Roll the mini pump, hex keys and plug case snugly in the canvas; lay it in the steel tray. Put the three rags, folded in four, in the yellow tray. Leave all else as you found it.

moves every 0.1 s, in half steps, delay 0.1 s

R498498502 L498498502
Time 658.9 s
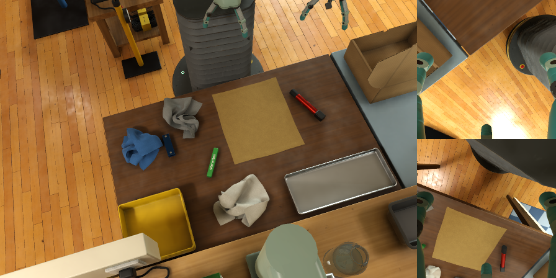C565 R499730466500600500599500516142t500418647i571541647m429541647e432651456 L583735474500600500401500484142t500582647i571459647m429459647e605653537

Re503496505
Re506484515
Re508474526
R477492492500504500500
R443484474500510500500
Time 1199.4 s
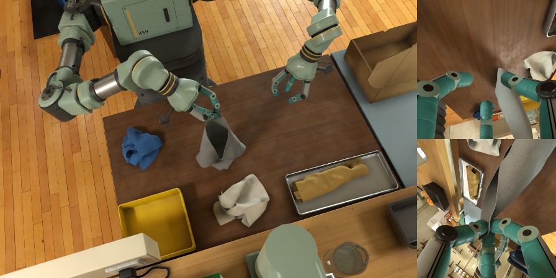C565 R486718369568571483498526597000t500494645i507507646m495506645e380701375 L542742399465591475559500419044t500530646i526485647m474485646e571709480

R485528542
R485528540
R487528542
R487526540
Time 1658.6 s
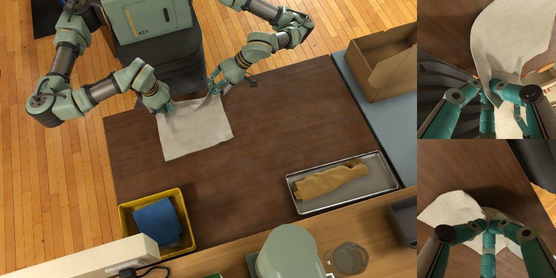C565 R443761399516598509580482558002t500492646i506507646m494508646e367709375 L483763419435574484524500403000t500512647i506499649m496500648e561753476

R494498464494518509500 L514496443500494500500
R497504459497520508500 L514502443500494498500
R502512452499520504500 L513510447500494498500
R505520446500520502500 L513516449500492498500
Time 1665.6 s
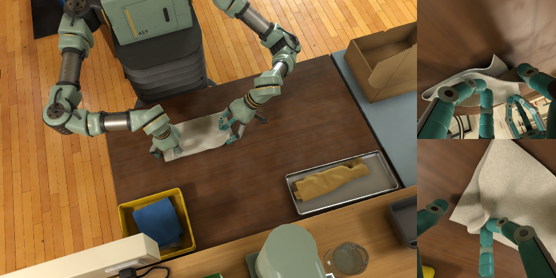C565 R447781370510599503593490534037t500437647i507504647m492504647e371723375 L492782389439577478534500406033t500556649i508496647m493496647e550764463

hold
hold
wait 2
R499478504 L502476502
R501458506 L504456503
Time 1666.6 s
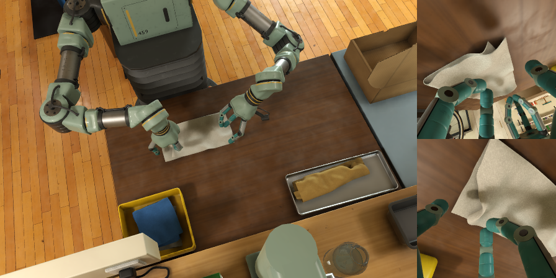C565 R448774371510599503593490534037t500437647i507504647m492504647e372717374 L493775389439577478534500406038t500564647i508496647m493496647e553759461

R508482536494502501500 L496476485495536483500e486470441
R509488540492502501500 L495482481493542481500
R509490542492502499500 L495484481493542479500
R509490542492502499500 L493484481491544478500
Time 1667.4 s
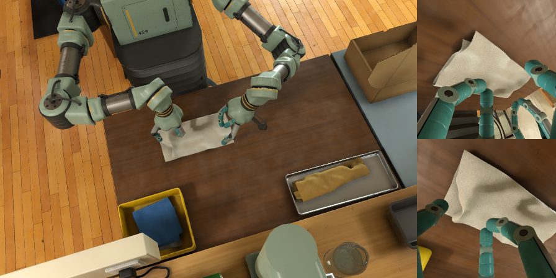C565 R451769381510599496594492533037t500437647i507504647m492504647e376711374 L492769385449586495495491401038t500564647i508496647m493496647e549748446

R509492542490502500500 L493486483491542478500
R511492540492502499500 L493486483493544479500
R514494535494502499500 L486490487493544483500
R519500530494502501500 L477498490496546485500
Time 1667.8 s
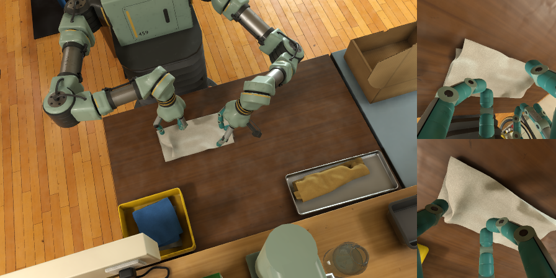C565 R453768387510599490594494532037t500437647i507504647m492504647e380708374 L492767382459591501471488405038t500564647i508496647m493496647e546743438

R524504524 L470504495496546487500
R527506521496502501500 L468506495498548488500
R527506521496502501500 L468508497498548488500e464480461
R525506520496502501500 L466508496498548489500e464476461
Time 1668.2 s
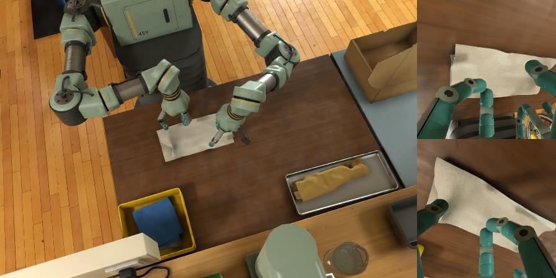C565 R457769391509599488595495532037t500437647i507504647m492504647e385707375 L489768381467594508448489415038t500564647i508496647m493496647e541740431

R527506521496502501500 L466508496498546489500e466474464
R527508521496502501500 L466508496498546489500e467474466
R527508521496502501500 L466508498498546489500e466472464
R525506520496502501500 L468508497498548489500e465472466
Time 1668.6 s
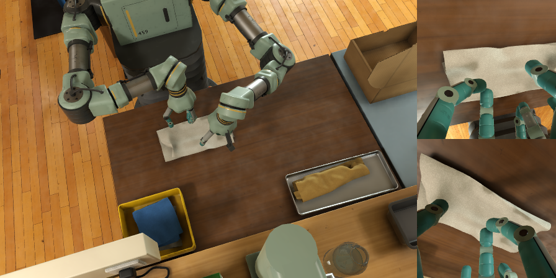C565 R461770394508599485595497530037t500437647i507504647m492504647e392706376 L484769380476596515428492431038t500564647i508496647m493496647e536736426

R527506521494502501500 L466508498498548489500
R527506521 L466506498498548489500
R527506521494500501500 L466508498498546489500
R525506518496500501500 L468506497498544489500
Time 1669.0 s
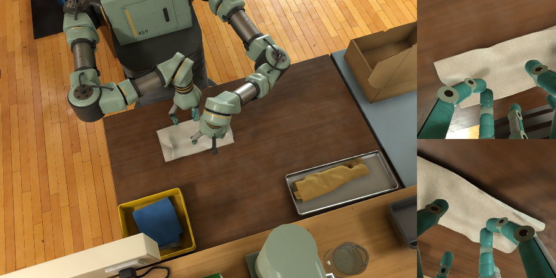C565 R465772397507598483596498530037t500437647i507504647m492504647e398705377 L479771380485597519412496452038t500564647i508496647m493496647e531732421

R518504515 L476504498497532491500
hold
hold
hold
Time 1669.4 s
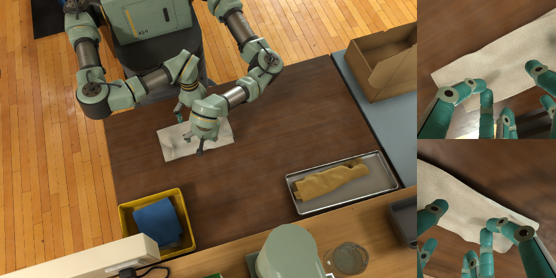C565 R469773399506598481596500530037t500437647i507504647m492504647e403705378 L476772379494598520405500469038t500564647i508496647m493496647e526731418

L498498502500502500500
hold
hold
R498516500 L500516502
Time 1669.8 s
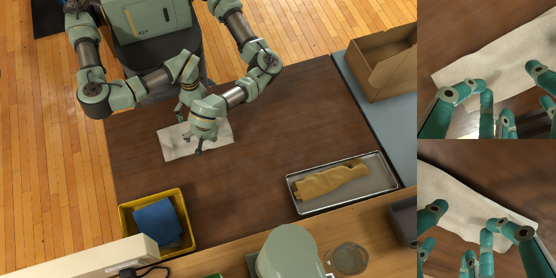C565 R469773399506598481596500530037t500437647i507504647m492504647e404705378 L475772379494598520404500471038t500564647i508496647m493496647e526731417

R498534500e500544498 L500534500
R498550498 L500552500
R500554498 L500554498
R498544498 L500546500
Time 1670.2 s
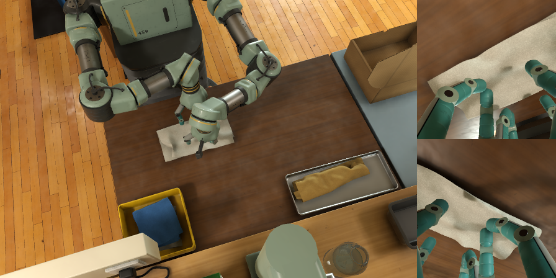C565 R469778399506598481596500530037t500437647i507504647m492504647e404709378 L476778379494598520404500471038t500564647i508496647m493496647e525735418

R498532500 L498530500
R498520502 L498520502
R500516502 L498516502
R500514502 L500514502
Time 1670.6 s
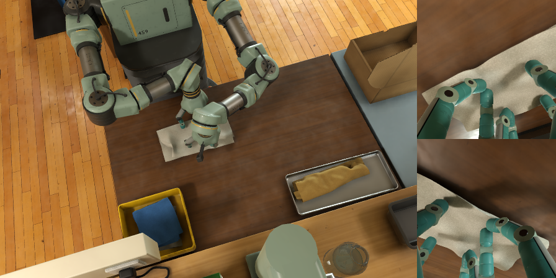C565 R469783398506598481596500530037t500437647i507504647m492504647e404715378 L476783379494598520404500471038t500564647i508496647m493496647e524740419

R500512502 L500512502
R498508502
R498504502
hold
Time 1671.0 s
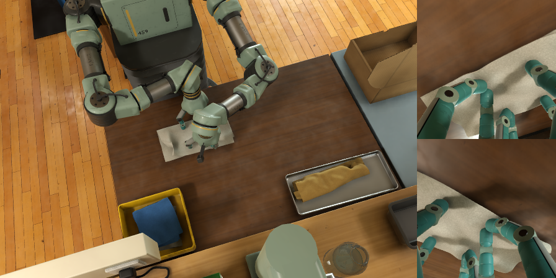C565 R469785398506598481596499530036t500437647i506503646m492504647e404716378 L476785379494598520404500471037t500564647i507496646m492496647e523742420

hold
hold
Lt500483500
L497502504
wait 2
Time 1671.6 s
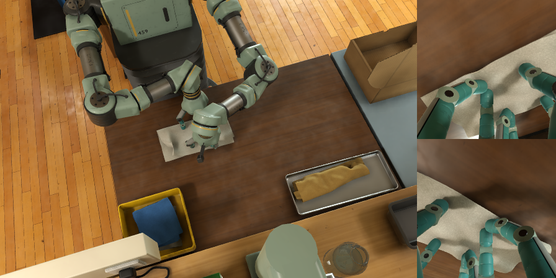C565 R469785399507598481595499530036t500437647i506503646m492504647e404717378 L476785379494598520404500471029t500551647i506496646m492496647e523742420

hold
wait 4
Rt500516500
hold
hold
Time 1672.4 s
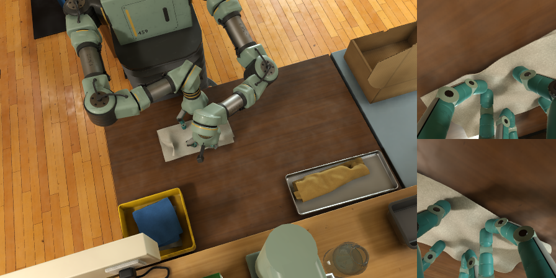C565 R469785399507598481595499530031t500445647i506503646m492504647e404717378 L476785379494598520404500471026t500547647i506496646m492496647e523742420

hold
hold
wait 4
Lt500515500
hold
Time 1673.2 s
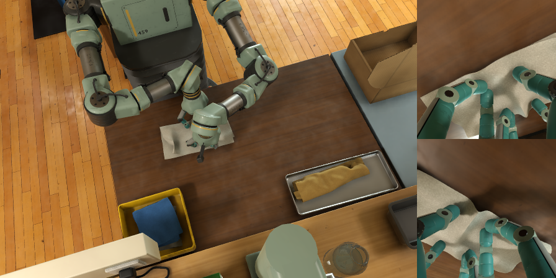C565 R469785398506598481596499530026t500452647i506503646m492504647e404717378 L476785379494598520404500471026t500547647i506496646m492496647e523742420

hold
hold
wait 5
L498502502503500496500
L498504502503502492500
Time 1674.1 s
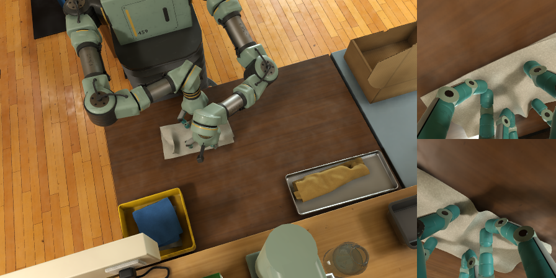C565 R469785398506598481595500530026t500452647i506503646m492504647e404717378 L476785379494598520404500471036t500562647i506496646m492496647e523742420

hold
hold
hold
L497504504500500498500
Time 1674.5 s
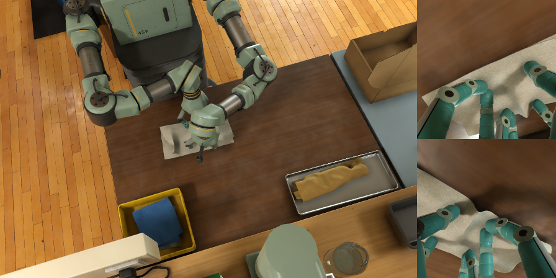C565 R469785398506598481595499530026t500452647i506503646m492504647e404717378 L476785378497598521404503472036t500562647i506496646m492496647e523741419

hold
hold
Lt500485500
Lt500483500
Lt500485500
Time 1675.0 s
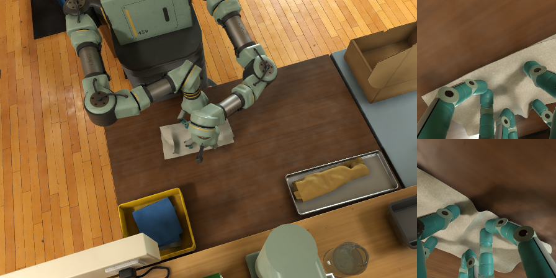C565 R469785398506598481595500530026t500452647i506503646m492504647e404717378 L476785378497598520404503471035t500560647i506496646m492496647e522741419

hold
hold
hold
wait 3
Lt500485500
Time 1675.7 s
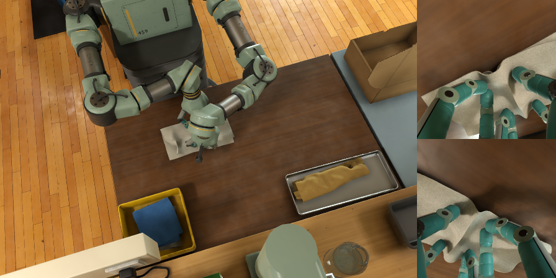C565 R469785398506598481595499530026t500453647i506503646m492504647e404717378 L476785378497598520404503472026t500546647i506496646m492496647e522741419

hold
Lt500486500
hold
Lt500497500
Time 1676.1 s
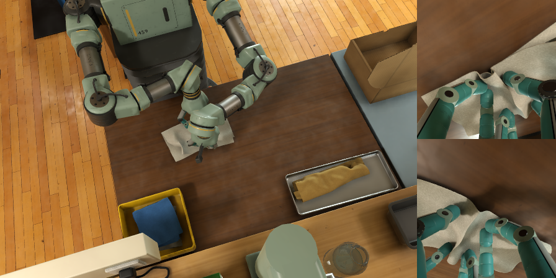C565 R469785398506598481595499530026t500453647i506503646m492504647e404717378 L475785379497598520404503472016t500532647i506496646m492496647e522741419

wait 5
Rt500515500
hold
hold
hold
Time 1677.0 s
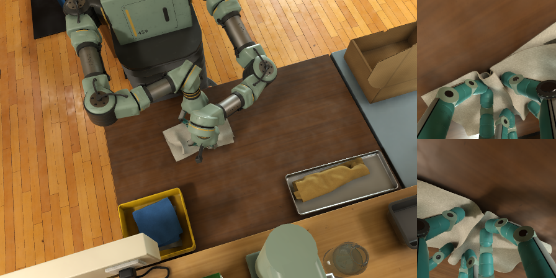C565 R469785398506598481595500530019t500463647i506504646m492504647e404717378 L475785379497598520404503472015t500531647i506496646m492496647e522741419

hold
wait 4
Lt500493503i496503497m506503496
Lt500488500
Lt500487499
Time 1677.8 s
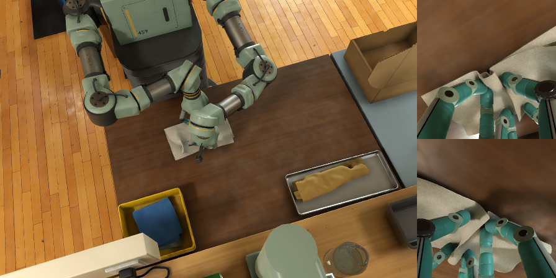C565 R469785398506598481595500530016t500467647i506504646m492504647e404717378 L475785378497598520404503472012t500528648i506497646m493497646e522741419

Lt500486497
Lt500487498
Lt500488498
Lt500487497
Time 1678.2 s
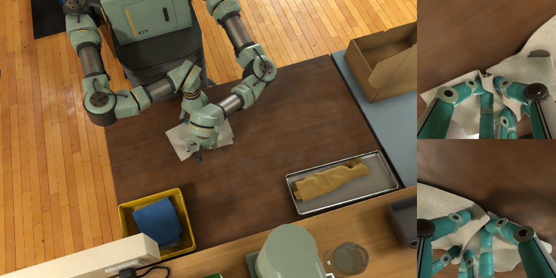C565 R469785398506598481595500530016t500468647i506504646m492504647e404717378 L475785379497598520404503472005t500517648i506496645m494497646e522741419

Lt500485495
hold
hold
hold
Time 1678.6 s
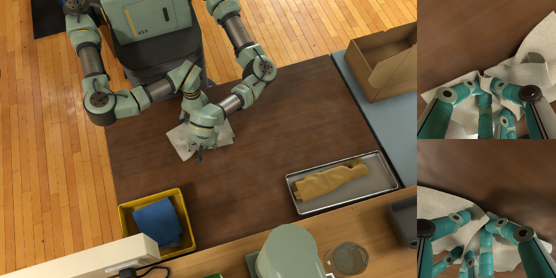C565 R469785398507598481595499530016t500468647i506504646m492504647e404717378 L475785379497598520404503472003t500512648i506494646m494495646e522741419

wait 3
Rt500507503i497498497m506498496
Rt500512501
Rt500513499
Rt500517496m504498497
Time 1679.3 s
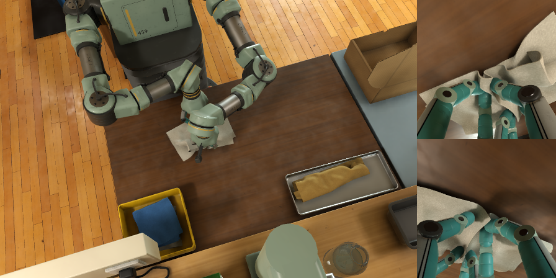C565 R469785398506598481595500530009t500476648i506502645m493503646e404716378 L475785379497598520404503472003t500512648i506494646m494494646e522741418

Rt500516495i496499498
Rt500515495
Rt500515494
Rt500516494
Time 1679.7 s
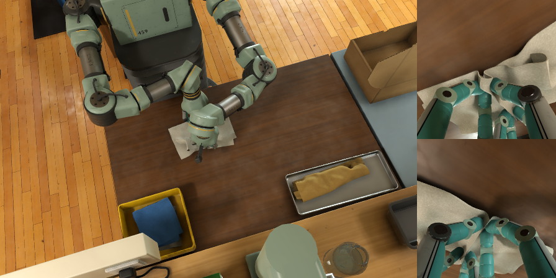C565 R469785398506598481595500530002t500487646i506504645m493505646e404717378 L475785379497598520404503472003t500512648i506494646m494494646e522741418

Rt500516493
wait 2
R500496502 L504498503
R500490502 L504492503500498502500
R500484502 L504486503
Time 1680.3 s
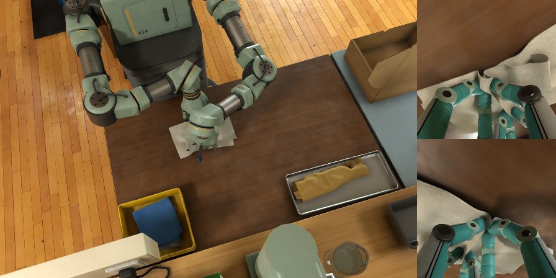C565 R469785398506598481595500530003t500490646i505507645m493507646e404717378 L475785379497598521404503472003t500512648i506494646m494494646e522741418

R500480502 L502482502499498504500
R499478504 L500478502
R498476502 L498476502499500504500
R498468502 L498468502500498502500
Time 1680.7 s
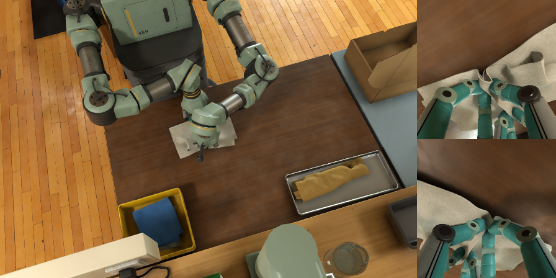C565 R469783398506598481596500530003t500491646i506507646m493507646e404714378 L476783379495598520404502471003t500511648i507494646m494494646e524739419

R498460502500498500500m504494497 L500460502
R498454502500496500500 L500452502498496500500
R498450502 L501450504498496500500
R496450501500496500500e496472501 L499448504500496500500
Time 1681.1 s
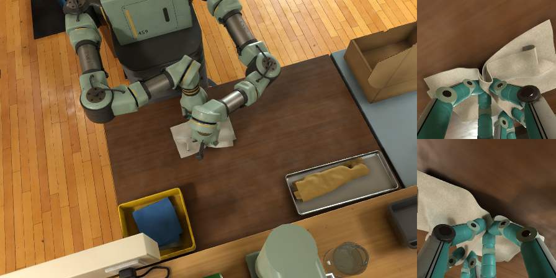C565 R469778398507598481595499530002t500491646i505507645m494508646e403710378 L476778379494598520405501470003t500511648i507494646m494494646e525735418

R496448501500494500500t500513493 L500448502500494500500
R492444499500488500500 L500442500500490500500
R489438494500482500500 L500438500500482500500
R485436491500478500500 L500434500500478500500e511438498
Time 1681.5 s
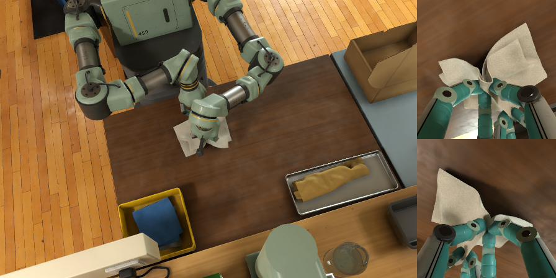C565 R469771398507598481594500533002t500491646i505507645m494508646e402705378 L476770379494598519406501467003t500511648i507494646m494494646e526729417

R483434491500476500500 L500434500500474500500e509436497
R481434491500474500500 L500432498500474500500
R482434489500474500500 L501434496500472500500
R475438480500468500500 L497438491500468502500
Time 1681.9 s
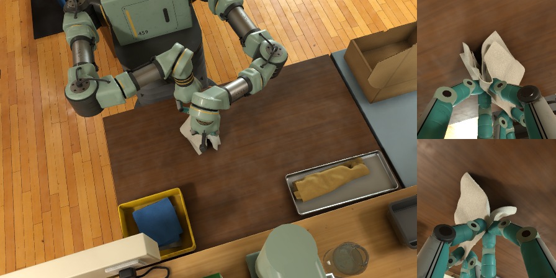C565 R466761397509598482590499545002t500491646i505507646m494508646e398699378 L476761378492598519410501455003t500511648i507494646m495494646e528719417

R469444468500462500500 L492444487500464500500
R464450461500458500500e439512488 L489450484500458500500
R461452457498456500500e437522487 L485450481500456500500
R461454455498456500500e441520490 L485452479500454500500
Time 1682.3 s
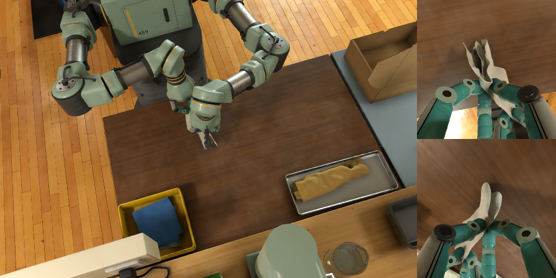C565 R463752393513598484580499560003t500491646i505508646m493508646e390696377 L476752376488598517420501440003t500511648i507494646m495494646e529711417

R461454455498454500500e442518492 L485452479500454500500
R461454455500454500500e446514495 L485452479500454500500
R465454458500456500500e450516496 L487454482500458500500
R473466469500468500500 L490466486500468500500
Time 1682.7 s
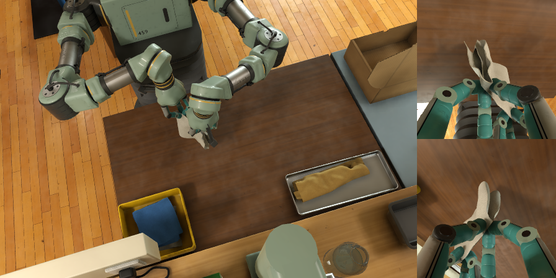C565 R457745386516598488563499578003t500491646i505508646m493508646e381699375 L473745373484598514437501422003t500511648i507494646m495494645e527704417

hold
R493490495
hold
L500496502
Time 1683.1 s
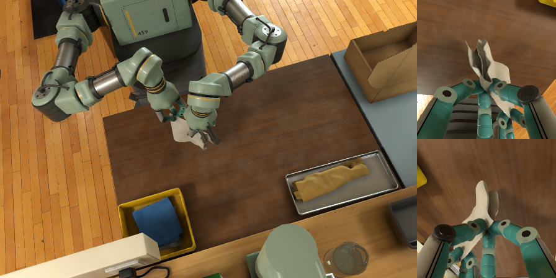C565 R454741382518598490552499586003t500491646i505508646m493508646e376700375 L472741371483598512448501414003t500511648i507494646m495494645e526701416

hold
hold
hold
hold
